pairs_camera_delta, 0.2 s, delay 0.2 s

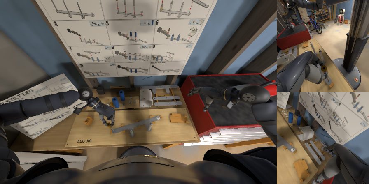R 344 57 543, -9 60 79, -46 -73 50, 96, tips 15 -12 123, 21 106 124, 4 106 125, -13 107 122, -28 104 102. L -175 194 553, -1 88 48, -100 -5 8, 7, tips 15 -31 124, 15 -61 125, 7 -45 63, -10 -43 56, -22 -42 51. Base. Camera 720, 0 -59 -80

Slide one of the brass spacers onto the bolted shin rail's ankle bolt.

R: position x=+0 y=+0 z=+0 thumb thumb_x=+0 thumb_y=+0 thumb_z=+0 index index_x=+0 index_y=+0 index_z=+0 middle middle_x=+0 middle_y=+0 middle_z=+0 ring ring_x=+0 ring_y=+0 ring_z=+0 little little_x=+0 little_y=+0 little_z=+0 | L: position x=+0 y=+38 z=+53 rotation rx=+0.0 ry=-0.4 rz=+0.3 grip=-7 thumb thumb_x=+2 thumb_y=-16 thumb_z=-5 index index_x=+3 index_y=+15 index_z=-5 middle middle_x=+0 middle_y=+0 middle_z=+0 ring ring_x=+0 ring_y=+0 ring_z=+0 little little_x=+0 little_y=+0 little_z=+0 | base forward=+0 left=+0 turn_left=+0.0
